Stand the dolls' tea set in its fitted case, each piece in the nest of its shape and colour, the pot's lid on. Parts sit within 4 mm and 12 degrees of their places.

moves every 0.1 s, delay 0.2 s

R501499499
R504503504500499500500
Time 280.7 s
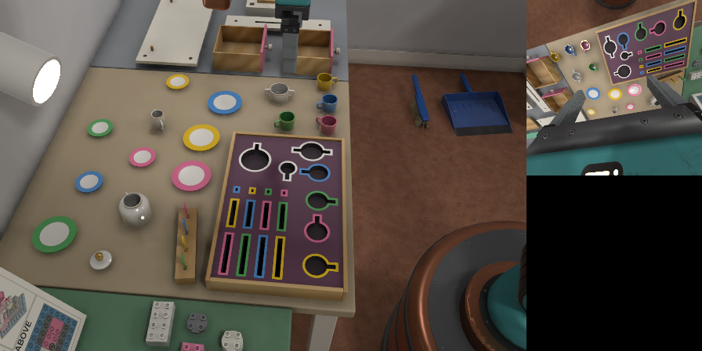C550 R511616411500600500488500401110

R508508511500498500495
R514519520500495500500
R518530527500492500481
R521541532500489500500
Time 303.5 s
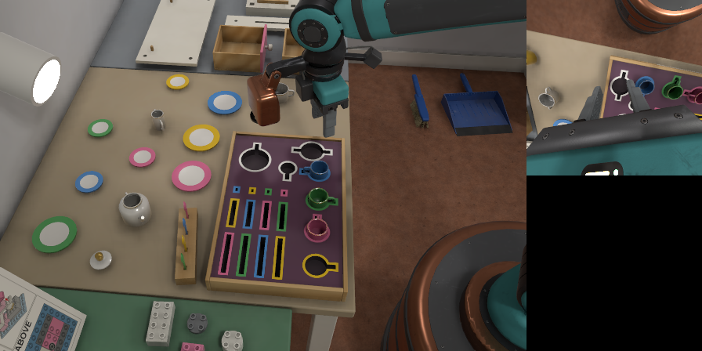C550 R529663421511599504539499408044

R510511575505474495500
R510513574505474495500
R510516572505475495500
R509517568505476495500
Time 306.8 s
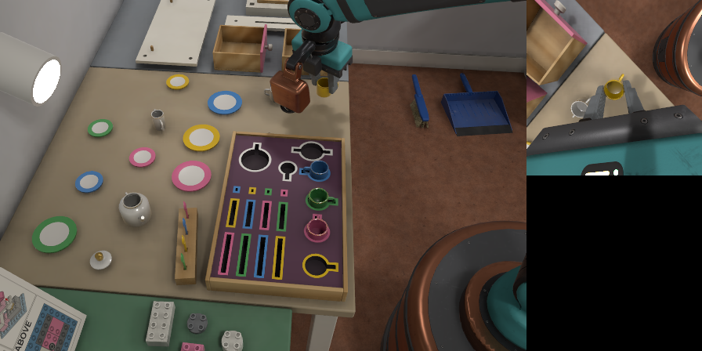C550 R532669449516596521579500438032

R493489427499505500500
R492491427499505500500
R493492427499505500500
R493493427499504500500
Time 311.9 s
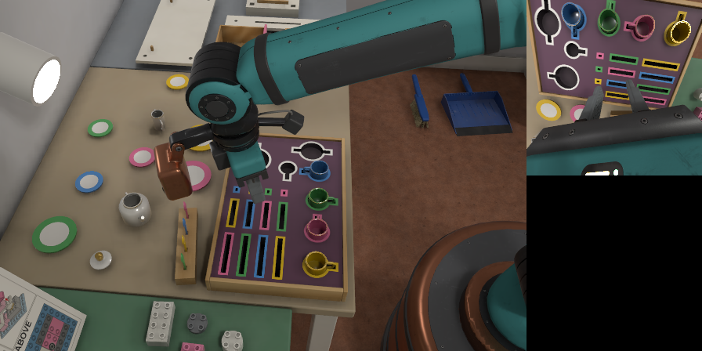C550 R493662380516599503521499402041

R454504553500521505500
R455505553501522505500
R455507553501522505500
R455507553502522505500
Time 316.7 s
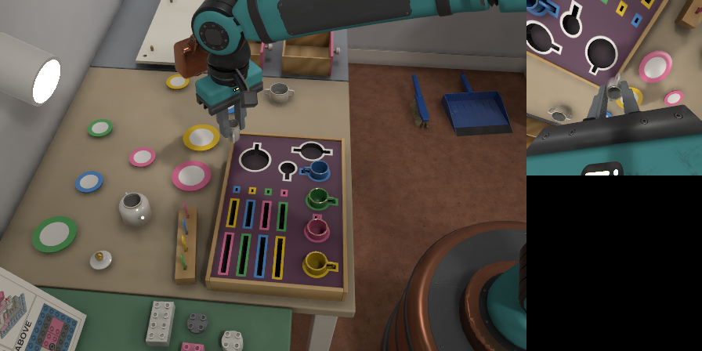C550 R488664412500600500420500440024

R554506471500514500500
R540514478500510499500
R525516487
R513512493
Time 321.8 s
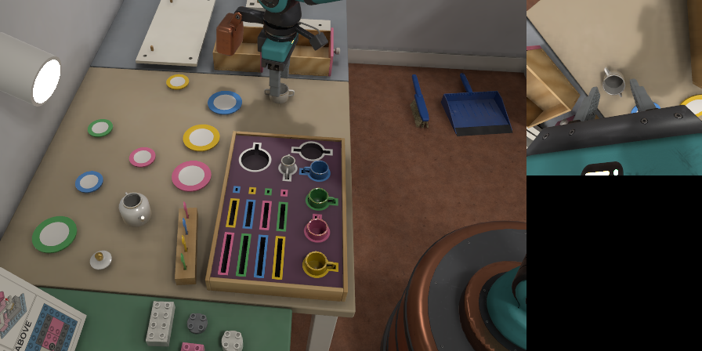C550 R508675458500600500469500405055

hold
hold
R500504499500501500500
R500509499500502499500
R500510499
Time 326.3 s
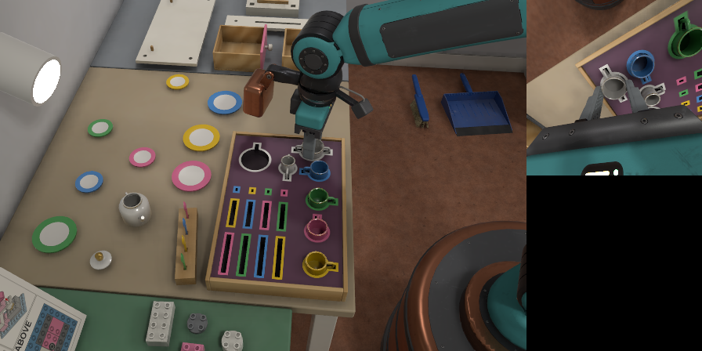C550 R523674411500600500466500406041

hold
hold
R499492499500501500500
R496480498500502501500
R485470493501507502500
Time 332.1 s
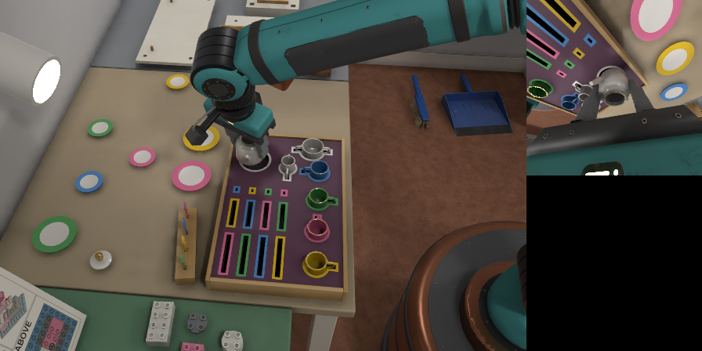C550 R495667405514597521417500556050

hold
R501502499
R501505499
R501507499500501499500
R501508499
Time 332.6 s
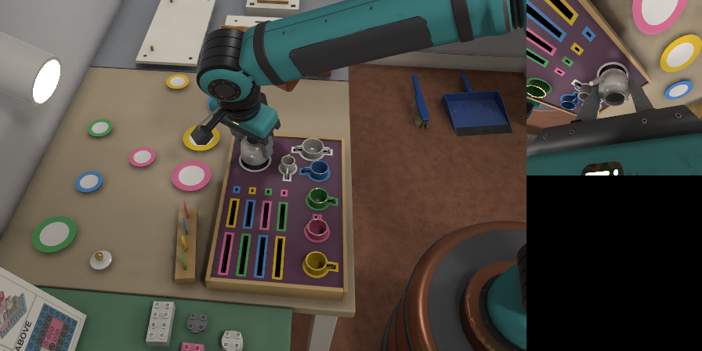C550 R496669406514597521418500557050

R501511500
R501513500500500500500
R501510500
hold
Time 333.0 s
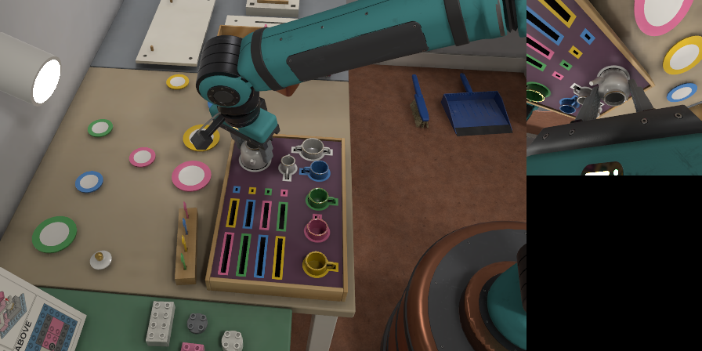C550 R496671405515597521418500558050

R501501499
hold
hold
hold
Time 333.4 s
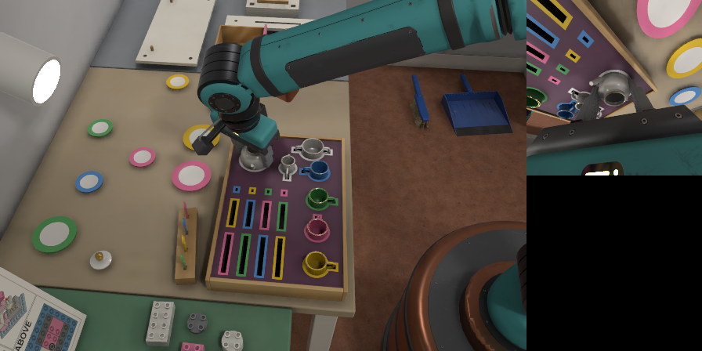C550 R496674405515597521418500558050

R501499500500500500512
hold
hold
hold
R500492500
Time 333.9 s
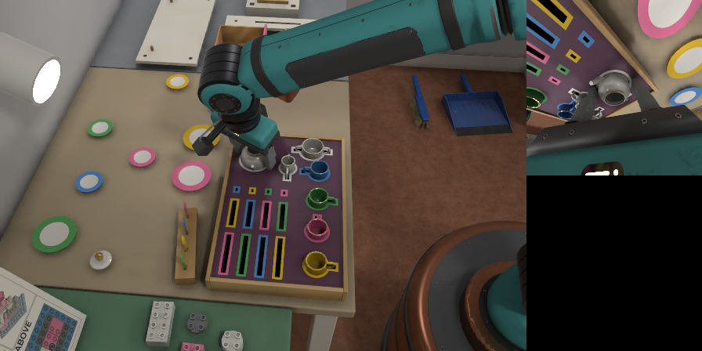C550 R496674405515597521418500558062

R500479500
R493469493500500501500
R480465482498500502500
R465471470497500502494
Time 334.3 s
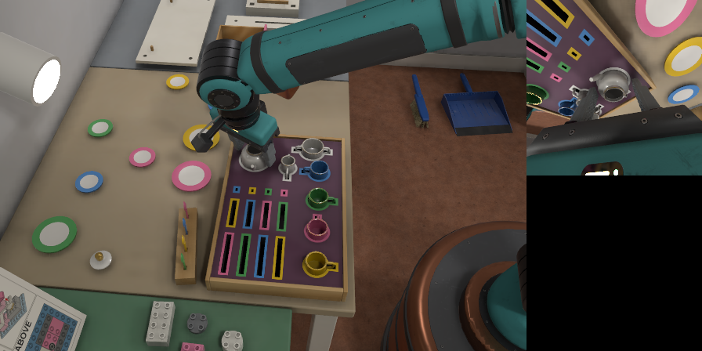C550 R496671405515597521418500558062

R453481462495501503500
R446490457495501504488
R444496454494501504500
R443499453494501504488
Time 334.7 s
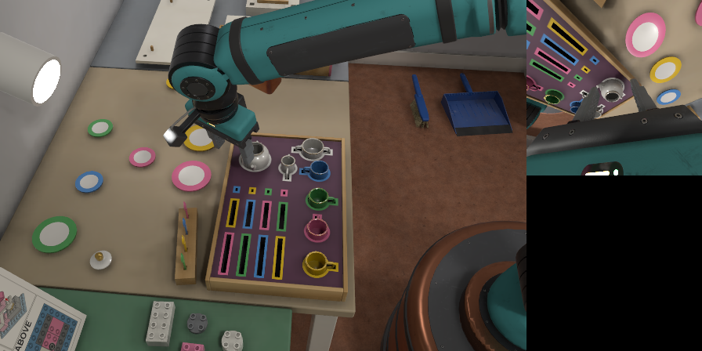C550 R482662394512598517419500558044

R443502454494501504500
R443505454494501505493
R443507454494500505500
R444510453494500505500
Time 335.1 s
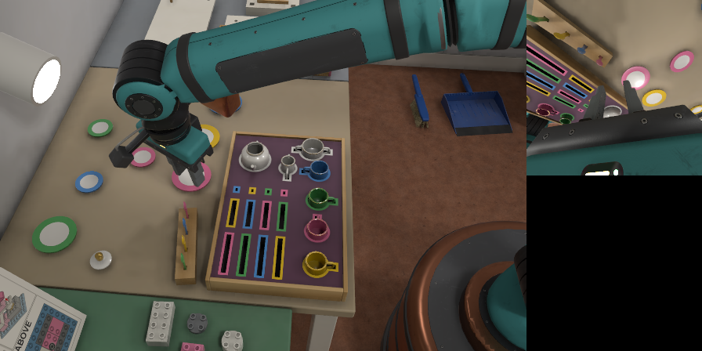C550 R466663381509599512419500559025

R444512454494501505500
R445515455494501505500
R447518457494501504500
R454521463495501504500
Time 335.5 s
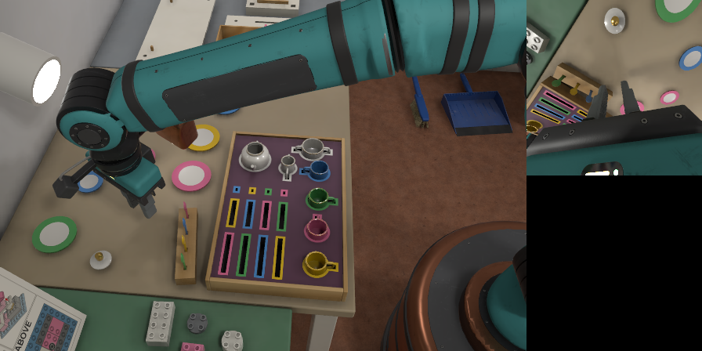C550 R448666366504600506420500559025

R465523472
R477520482
R489512491
R495505496499500501500
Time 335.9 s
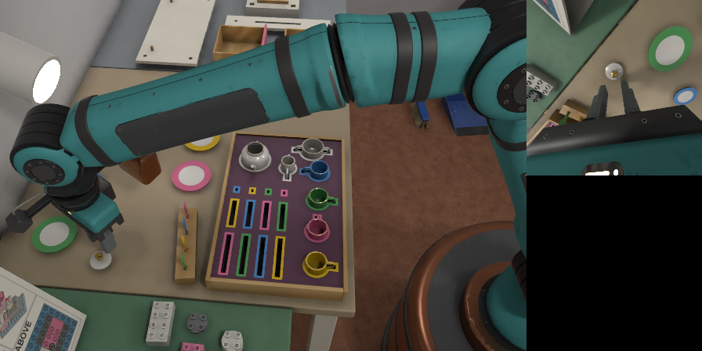C550 R434673355501600501420500560025

hold
hold
hold
hold
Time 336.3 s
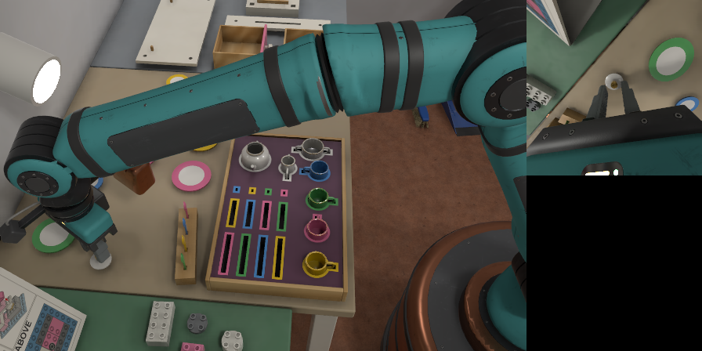C550 R432675353501600500420500560025

hold
R501498501
hold
R502498501
hold
R501499501
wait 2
R501505500
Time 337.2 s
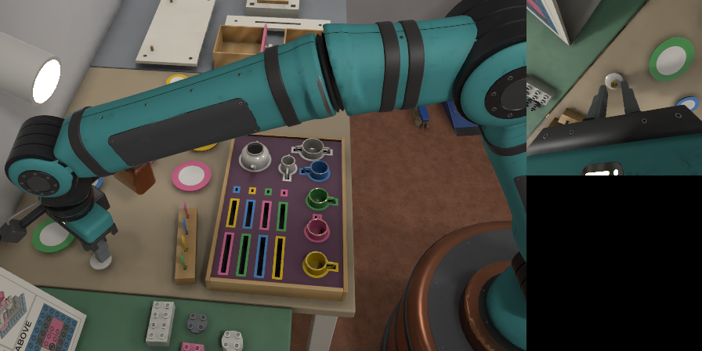C550 R432675353501600500420500560025

R501510500
R501511500
R501508500500500501500
hold
hold
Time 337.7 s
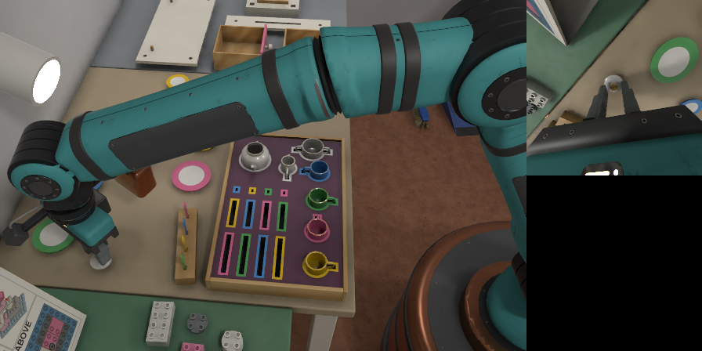C550 R432678353501600500420500560025

hold
R501499501500500500481
hold
hold
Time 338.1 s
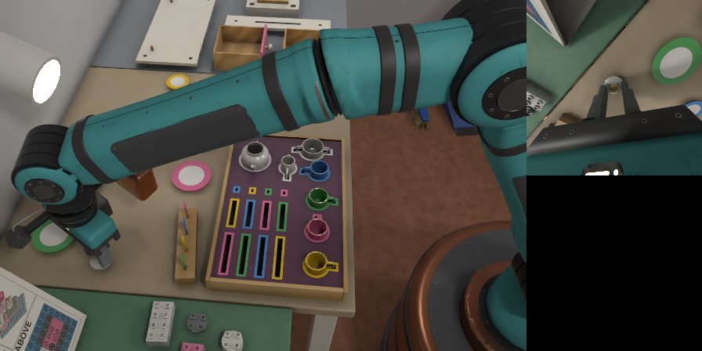C550 R432679353500600500420500560025

hold
R501497501
R504488503
R510477507
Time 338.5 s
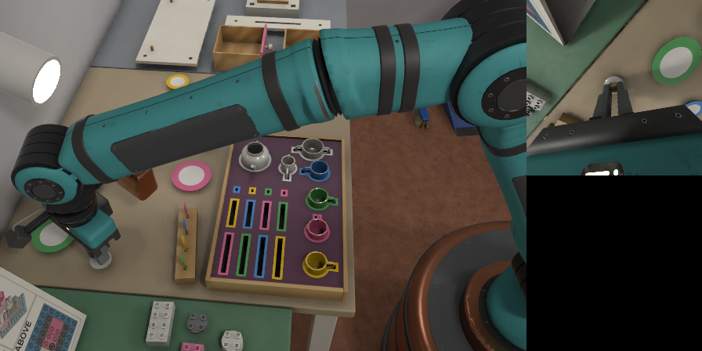C550 R432679353500600500420500560011

R522469517
R535467527
R545469536
R551472540
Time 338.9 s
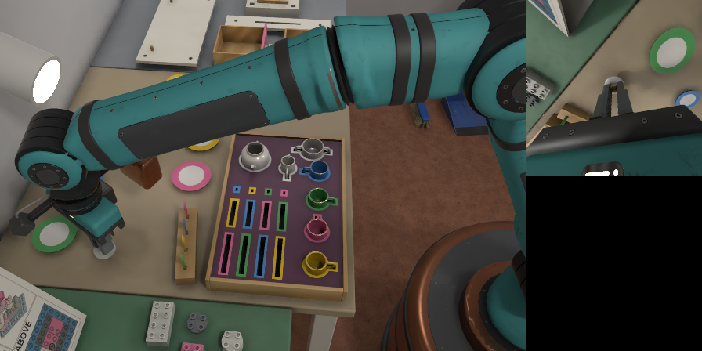C550 R437672358500600500420500560011

R553475542
R555478543
R556481544
R556483544
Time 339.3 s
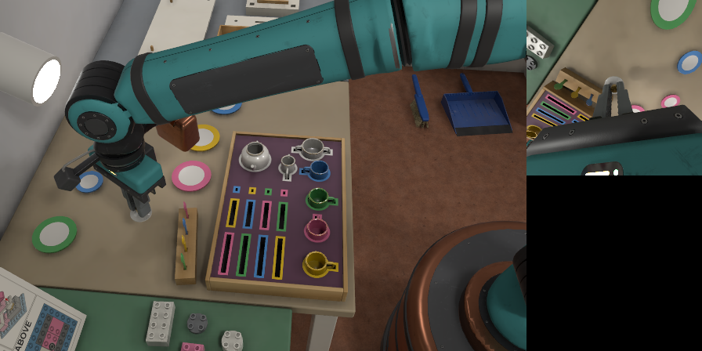C550 R453663371499600500420499560011

R556484544
R556486544
R557488544
R557491545
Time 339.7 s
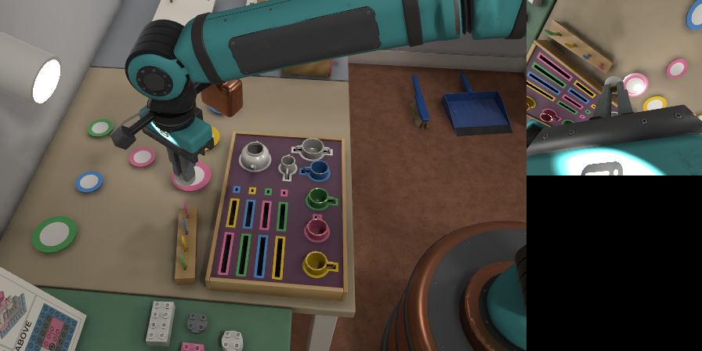C550 R471659385499600500420500560011

R556495544
R552501541
R541509532
R528515522
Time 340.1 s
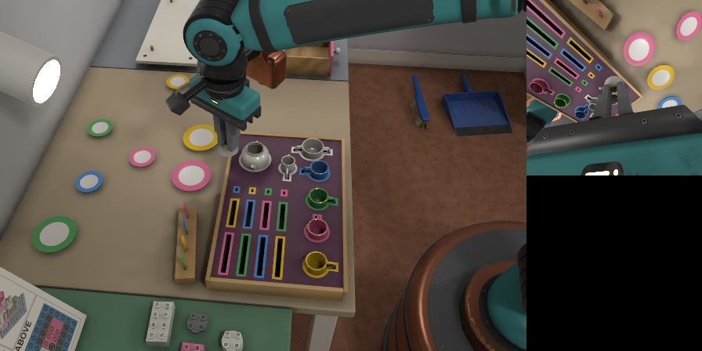C550 R489657400499600500420500560011

R515513511
R507507505
R504502501
hold
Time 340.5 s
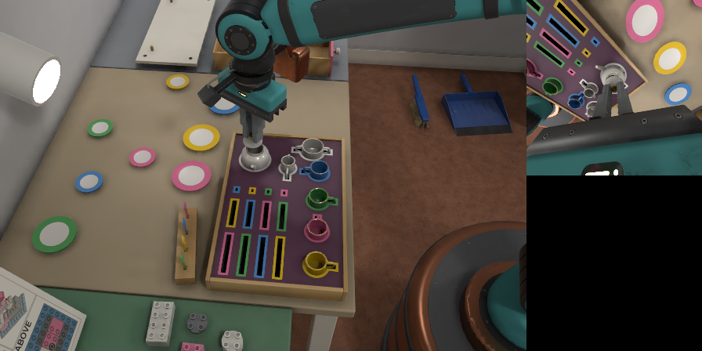C550 R495661405500600500420500560011

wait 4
R500499499
hold
hold
R500502498
R501505498
R501507498
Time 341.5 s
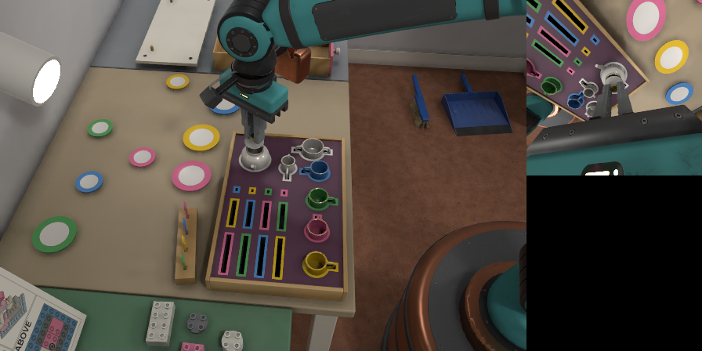C550 R496661405500600500420500560011

R501507499
R501506499
R501506500
hold
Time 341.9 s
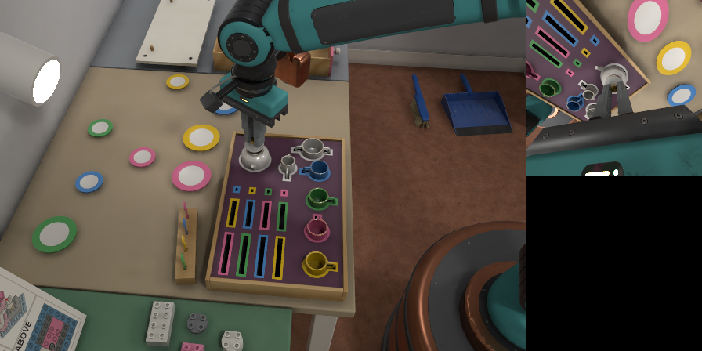C550 R496664405500600500420500560011

R501502500
hold
hold
hold
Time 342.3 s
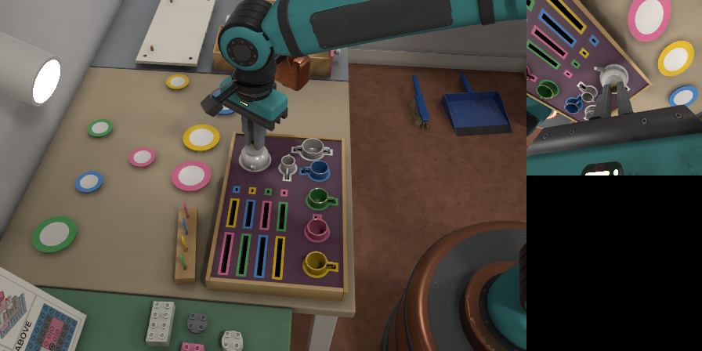C550 R496665405500600500420500560011

R500499499500500500511
hold
hold
hold
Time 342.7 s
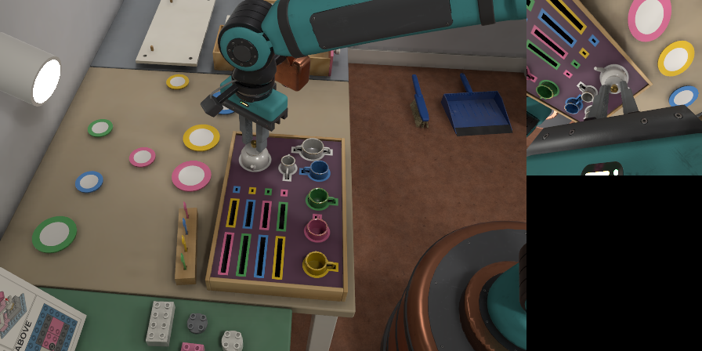C550 R496665405500600500420500560022

R500493499499498500500
R497482499498496501500
R489477498495489503511
R477480496491480506500
R465490493487471507540
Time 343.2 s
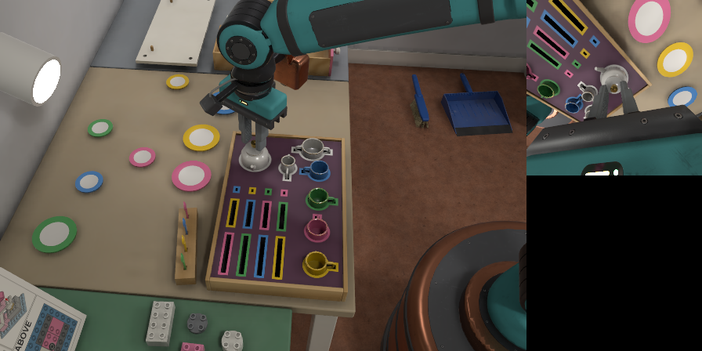C550 R495664405500600499419500559022

R457501492483466507500
R454511491481463506533
R454518492480462505500
R456523492480463503500
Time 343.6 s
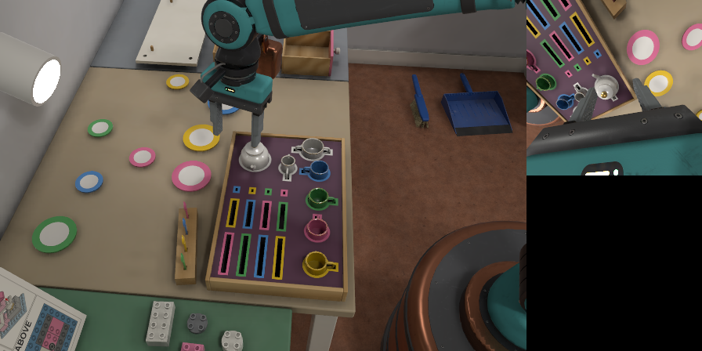C550 R486660403496599486406501535066

R461528492480464501500
R468530493483469500500
R478529495487476499500
R487523497491484499500
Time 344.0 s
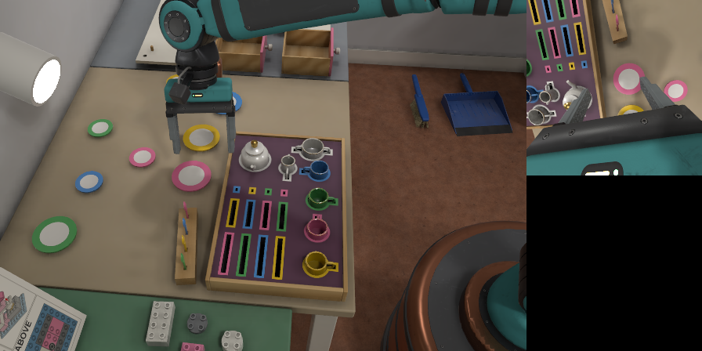C550 R471667400503593464400501493088

hold
hold
R500501499
hold
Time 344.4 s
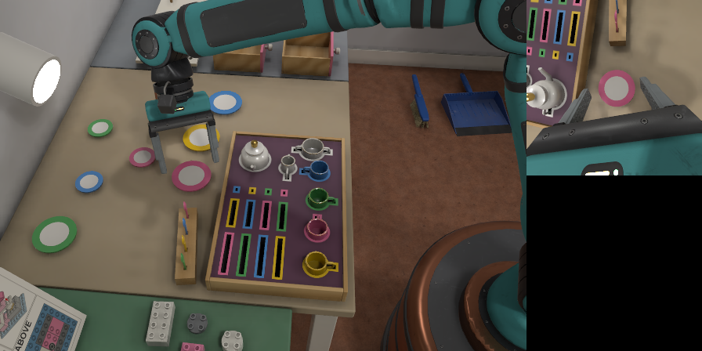C550 R465675399514588455404500471088

hold
hold
R501506499
R501513500501500500500
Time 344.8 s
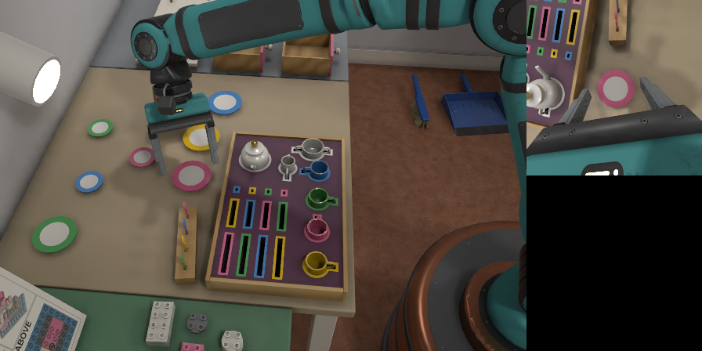C550 R465676399514588455405500470088

R501517500
R501515500
R501510499
R501506499500500500494
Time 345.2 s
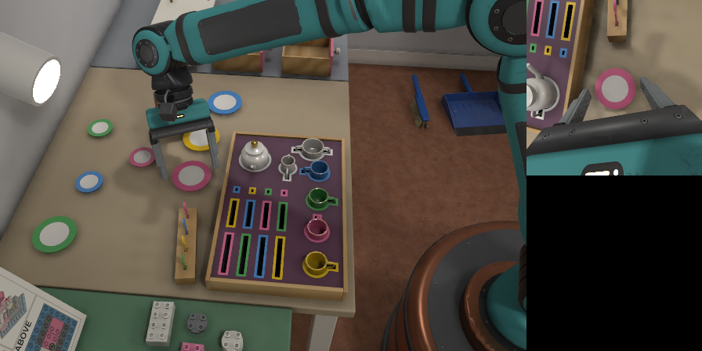C550 R465680399514588455405500470088

hold
hold
hold
R501499499500500501489
